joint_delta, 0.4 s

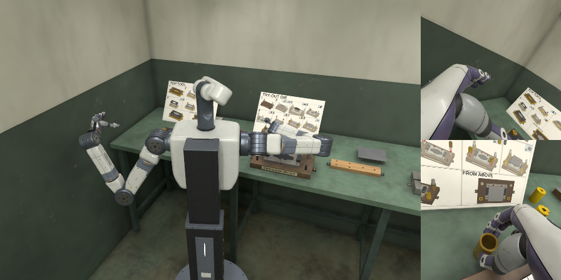R joints 57 69 -71 111 30 -76 113, 568 -404 53, 30 11 -95, 53 -84 7, 29, tips 15 23 124, 24 67 126, 7 67 126, -10 40 66, -22 39 59. L joints -5 30 95 131 90 -88 49, 268 519 355, 84 -49 -23, -54 -79 -28, 96, tips 15 12 123, 21 -106 124, 4 -106 125, -13 -107 122, -28 -104 102. Torso joints 696. Base. Camera -1170 -144 1075, 86 9 -50, 9 -100 -3

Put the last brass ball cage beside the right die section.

R507502494502503499501482t503532489i498485495m499486493r500500495l501501496 L501494500500500500494500 T503 B500500500
